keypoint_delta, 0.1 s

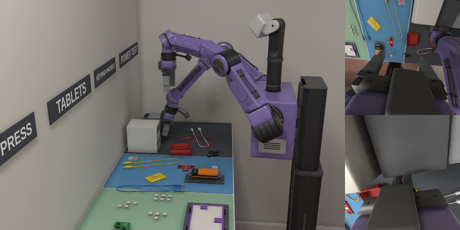R -50 761 1967, -25 97 3, 13 0 99, 10. L -22 454 1761, 0 100 0, 22 0 98, 94. Base. Camera 814, -1 32 95, 100 2 0

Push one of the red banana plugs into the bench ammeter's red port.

R501499500498500483503500516 L501500500
